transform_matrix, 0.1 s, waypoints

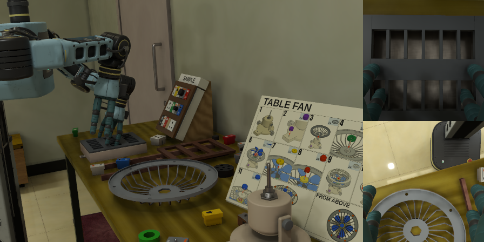R 285 -300 210, -26 0 -97, 0 100 0, 112, tips 19 -66 131, 19 66 131, -19 66 131, -19 -66 131. L 285 128 52, -36 -9 -93, -25 97 0, 106, tips 19 61 131, 19 -61 131, -19 -57 133, -19 56 133. Base. Camera 343 -1472 481, 14 96 -23, 99 -16 -6
right matrix: -0.966 0.003 -0.257 0.285 0.002 1.000 0.004 -0.300 0.257 0.003 -0.966 0.210; gripper: 0.112; thumb: 0.019 -0.066 0.131; index: 0.019 0.066 0.131; middle: -0.019 0.066 0.131; ring: -0.019 -0.066 0.131
left matrix: -0.898 -0.254 -0.361 0.285 -0.237 0.967 -0.091 0.128 0.372 0.004 -0.928 0.052; gripper: 0.106; thumb: 0.019 0.061 0.131; index: 0.019 -0.061 0.131; middle: -0.019 -0.057 0.133; ring: -0.019 0.056 0.133
base: 0.000 0.000 0.000

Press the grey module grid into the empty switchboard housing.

right matrix: -0.967 0.003 -0.253 0.285 0.002 1.000 0.003 -0.300 0.253 0.003 -0.967 0.210
left matrix: -0.897 -0.254 -0.362 0.284 -0.237 0.967 -0.093 0.128 0.374 0.002 -0.928 0.059; gripper: 0.107; thumb: 0.019 0.062 0.131; index: 0.019 -0.062 0.131; middle: -0.019 -0.049 0.135; ring: -0.019 0.050 0.134
